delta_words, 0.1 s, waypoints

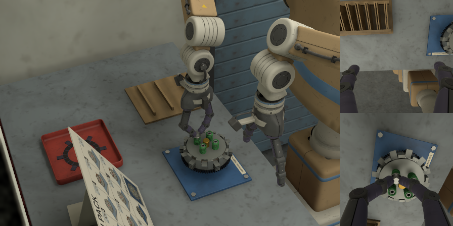R 44 1002 1123, 1 100 1, 83 -1 55, 7, tips 0 -12 146, 0 11 147. L 181 879 891, 0 100 0, -39 0 92, 126, tips 0 75 146, 0 -74 147. Base. Camera 1128, -2 64 77, 100 3 0

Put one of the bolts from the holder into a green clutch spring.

R left 1 down 2 near 2 cw 42 tipleft 1 close 7t500515493i500475487 L right 0 tipaway 0 B500500500
